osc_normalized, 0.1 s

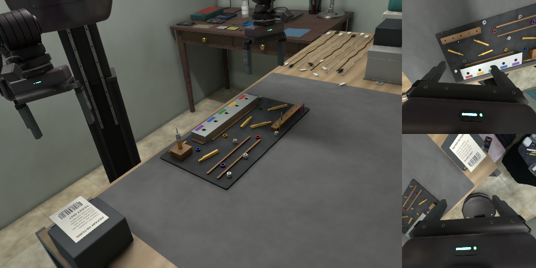R 460 -53 221, 16 7 -99, -16 -98 -10, 110. L 313 518 173, 10 -6 -99, 18 -98 7, 110. Base. Camera 1133 91 539, -82 20 -54, 31 94 -13

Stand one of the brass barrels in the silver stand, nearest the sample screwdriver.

[0.000, 0.000, 0.000, 0.000, 0.000, 0.000, -1.00, 0.004, -0.040, -0.022, 0.002, -0.014, -0.178, -1.00, 0.000, 0.000, 0.000]
